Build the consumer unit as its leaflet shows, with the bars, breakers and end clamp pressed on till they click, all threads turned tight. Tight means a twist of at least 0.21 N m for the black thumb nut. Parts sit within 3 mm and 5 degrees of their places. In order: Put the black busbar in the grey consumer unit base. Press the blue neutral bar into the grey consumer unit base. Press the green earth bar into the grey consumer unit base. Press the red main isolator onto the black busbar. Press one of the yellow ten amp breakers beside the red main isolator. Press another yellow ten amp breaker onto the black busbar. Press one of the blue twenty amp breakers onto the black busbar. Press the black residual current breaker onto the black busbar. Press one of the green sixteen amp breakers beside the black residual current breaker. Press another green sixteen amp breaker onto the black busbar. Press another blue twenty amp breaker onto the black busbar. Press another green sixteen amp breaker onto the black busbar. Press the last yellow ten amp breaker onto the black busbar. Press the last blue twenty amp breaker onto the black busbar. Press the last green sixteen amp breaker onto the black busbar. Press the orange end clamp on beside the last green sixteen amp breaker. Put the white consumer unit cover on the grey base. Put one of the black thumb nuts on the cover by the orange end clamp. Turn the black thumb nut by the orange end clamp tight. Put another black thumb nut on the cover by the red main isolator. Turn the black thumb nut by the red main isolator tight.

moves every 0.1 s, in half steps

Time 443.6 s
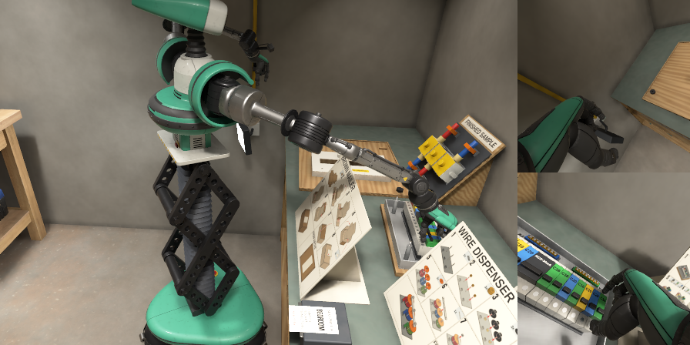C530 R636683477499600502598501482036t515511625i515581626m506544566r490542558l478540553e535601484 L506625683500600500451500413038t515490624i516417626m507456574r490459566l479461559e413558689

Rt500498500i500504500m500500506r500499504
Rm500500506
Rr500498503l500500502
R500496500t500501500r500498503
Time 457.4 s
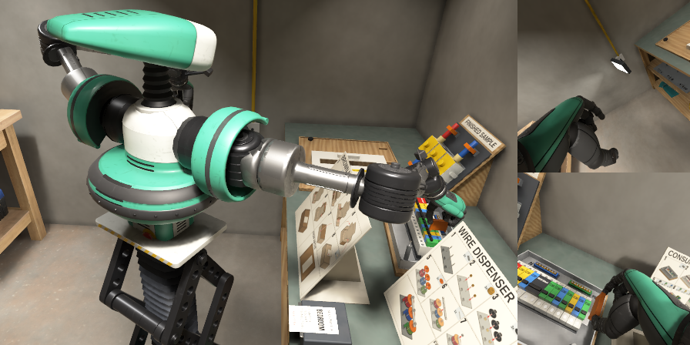C530 R633662472504598521599500484025t515519624i515573625m506545563r490543556l478542551e559592398 L439625578500600500501500400038t515490624i516417626m507456574r490459566l479461559e356558537

hold
R504518494
R510540488504502503500t501520496
R513564486505504509500
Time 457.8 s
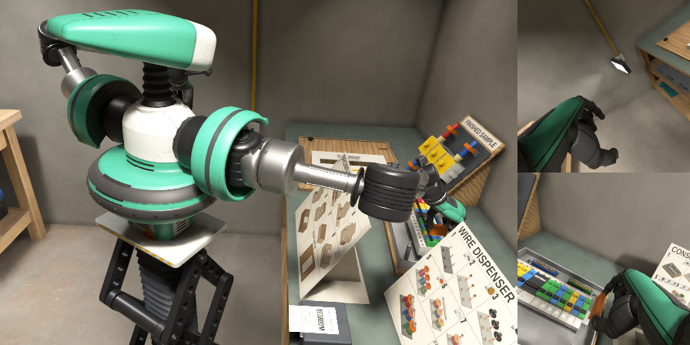C530 R634668471503597523598501483025t515519624i515573625m506545563r490543556l478542551e560593399 L439625578500600500501500400038t515490624i516417626m507456574r490459566l479461559e356558537

R516576492506502517500i503480495
R518580495505500522500t501519496i502482496
R517572498505500522500t501518496
R511556503503500514500i502483496
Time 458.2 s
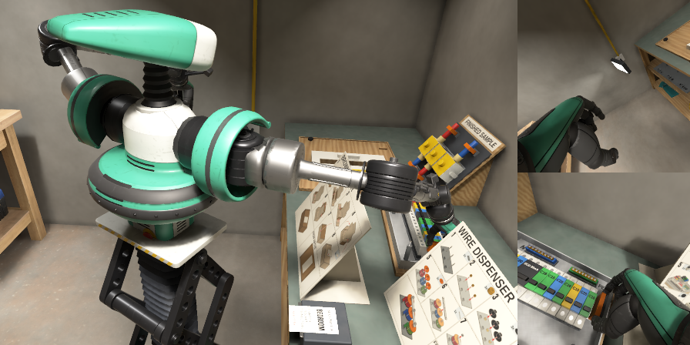C530 R637684470488596526597517483025t515519624i514573625m506545563r490543556l478542551e563595407 L439625578500600500501500400038t515490624i516417626m507456574r490459566l479461559e356558536

R505540504
R501524502t501517497
R500516500t501519496i502482496
R500510500
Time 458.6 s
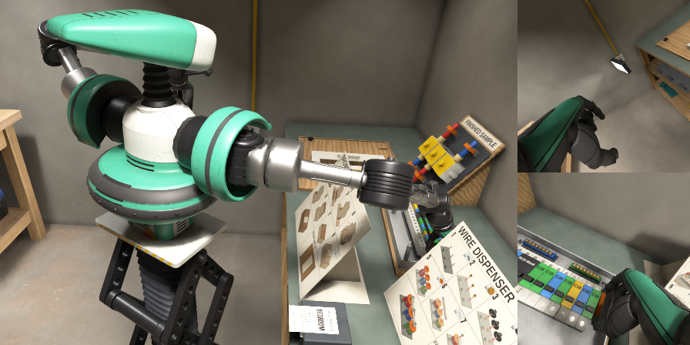C530 R637689471487596526597518483025t515519624i515573625m506545563r490543556l478542551e564597412 L439625578500600500501500400038t515490624i516417626m507456574r490459566l479461559e356558537

R498506501
R496502500
R491500500499500498500
R487500502498500492500
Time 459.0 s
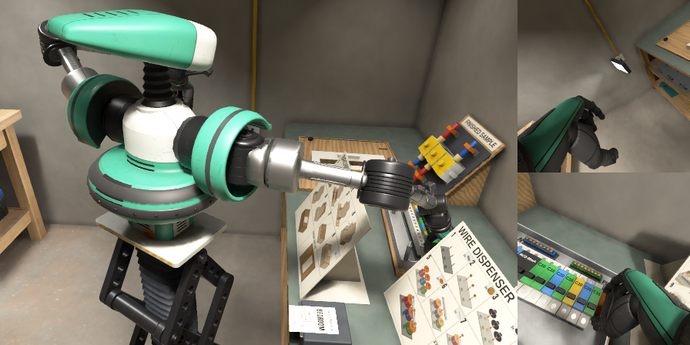C530 R636689471488596526597517482025t515519624i515573625m506545563r490543556l478542551e564597412 L439625578500600500501500400038t515490624i516417626m507456574r490459566l479461559e356558537

R486500503498500483500
R486502503497500477500
R487504502497500477500
R494506501497500486500t501518496
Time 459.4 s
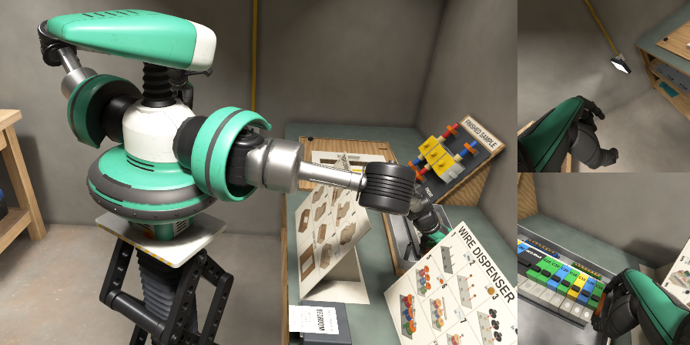C530 R634690471503597524598501482025t515519624i515573625m506545563r490543556l478542551e563597408 L439625578500600500501500400038t515490624i516417626m507456574r490459566l479461559e356557537

R500508500
hold
R502506499
hold
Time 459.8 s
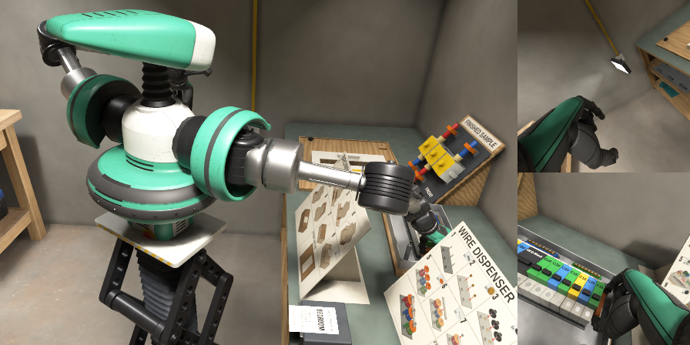C530 R634690471504597523598500482026t515518624i515573625m506545563r490543556l478542551e563597409 L439625578500600500501500400038t515490624i516417626m507456574r490459566l479461559e356557537

hold
R509496495501500511500t502521496i503482496
R516488492502500521500
R522488495504500525500
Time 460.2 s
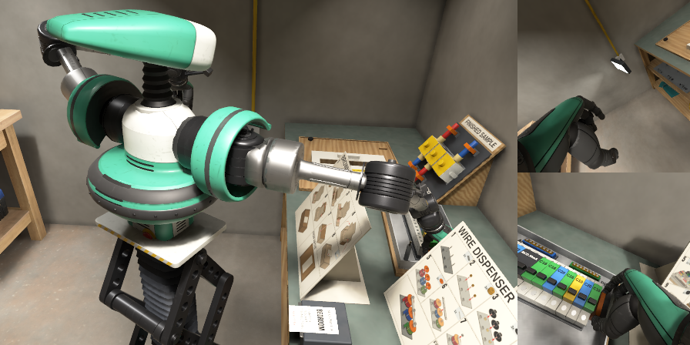C530 R636689470495597524598509482025t515519624i516573625m506545563r490543556l478542551e563597409 L439625578500600500501500400038t515490624i516417626m507456574r490459566l479461559e356558537

R522494500505500522500
R513502500503500514500
R504508500
R500508500
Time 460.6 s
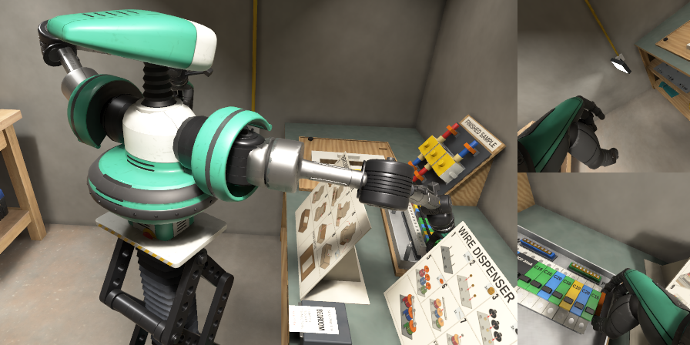C530 R638690471487596526597518483025t515519624i516573626m506545563r490543556l478542551e564598413 L439625578500600500501500400038t515490624i516417626m507456574r490459566l479461559e356558536

R499506498
R496502500
R489500501499500498500
R487500502497500490500
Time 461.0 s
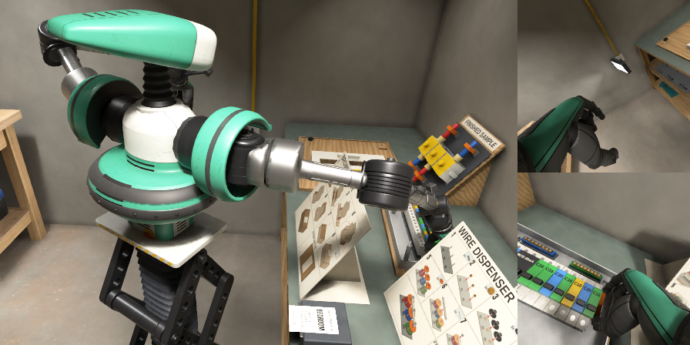C530 R637690471487596526597518483025t515519624i516573626m506545563r490543556l478542551e564598413 L439625578500600500501500400038t515490624i516417626m507456574r490459566l479461559e356558536

R487502500497500481500
R487502502497500477500
R490502503498500479500t501519496
R496504502497500486500
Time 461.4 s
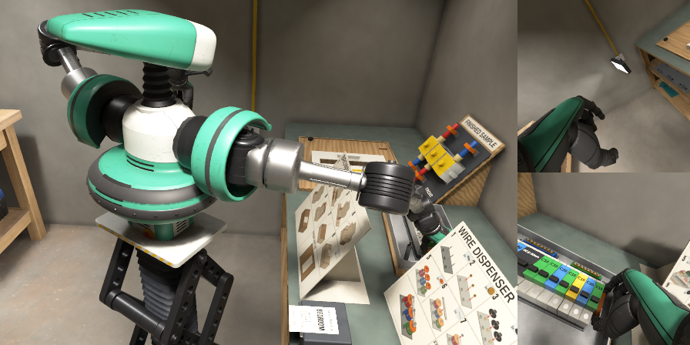C530 R635691471503597524598502482025t515519624i516573626m506545563r490543556l478542551e563598409 L439625578500600500501500400038t515490624i516417626m507456574r490459566l479461559e356557537

R500508500
hold
hold
hold
R502514499
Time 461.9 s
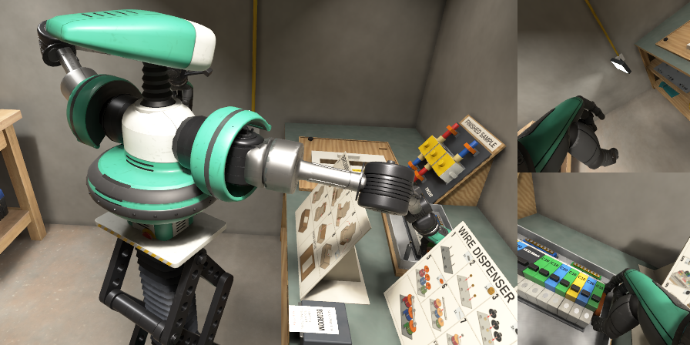C530 R635691471504597523598500482025t515519624i516573625m506545563r490543556l478542551e563598410 L439625578500600500501500400038t515490624i516417626m507456574r490459566l479461559e356557537

R502522499
R502528499
R501534497t502524495i502479495
R501534497t502526494i503474493
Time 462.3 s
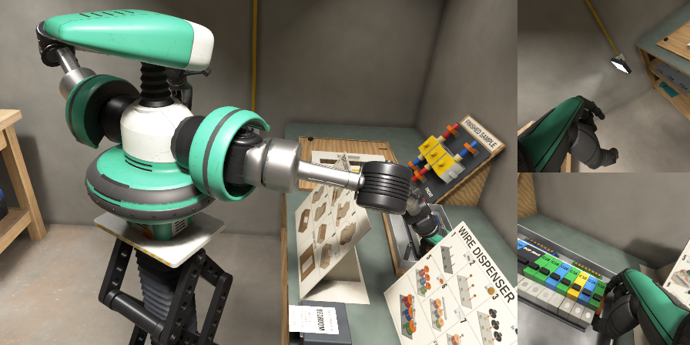C530 R635693471505597524598500482025t516519624i516573625m506545563r490543556l478542551e563599411 L438625578501600500501500400038t515490624i516417626m507456574r490459566l479461559e356557537

R501524497t502528493i503473492
R501498497
R501478497
R502478499t501527493i502474492
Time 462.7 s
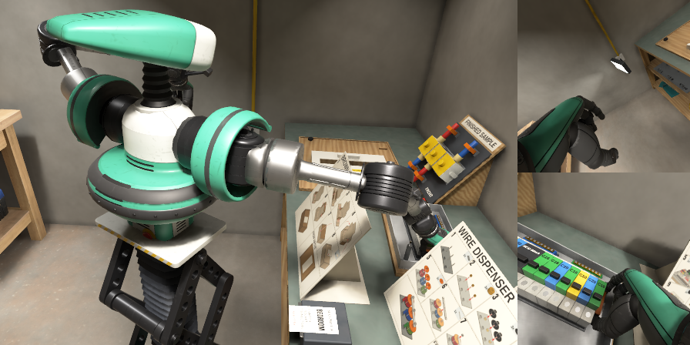C530 R635693471504597523598501482025t516519624i517573626m506545563r490543556l478542551e563598410 L439625578500600500501500400038t515490624i516417626m507456574r490459566l479461559e356558536

R501480497t501524494i502476493
R499480498502500499500t501519496i501483496
Rt501514497i501487497
Rt500509498i500491498
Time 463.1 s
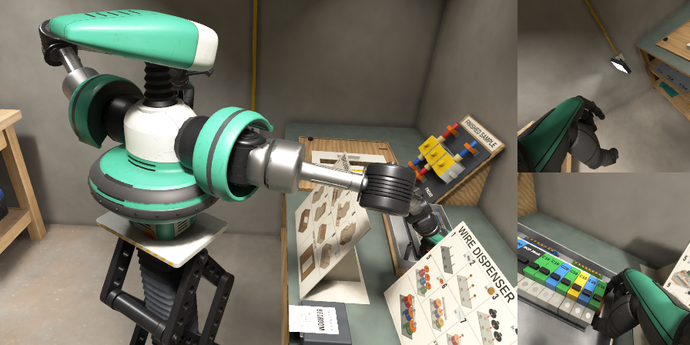C530 R635692471503597523598501482026t516518625i516573626m506545563r490543556l478542551e563598410 L439625579500600500501500400038t515490624i516417626m507456574r490459566l479461559e356558536

R501484497t500503500i500496500
Rt500499500i501500500
Ri501501500
Rt500499500i500502500
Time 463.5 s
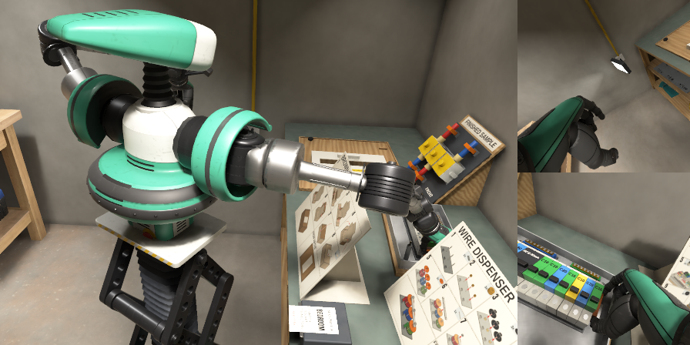C530 R635690471504597523598501482029t516516625i516574626m506545563r490543556l478542551e563598409 L439625578500600500501500400038t515490624i516417626m507456574r490459566l479461559e356557537

Rt500499500i500502500
Rt500495500i500505500m500499502r500499501l500499501
Rt500494500i500508500m500499505r500500503l501498503
Rt500496500m500498507r500499504l500498505
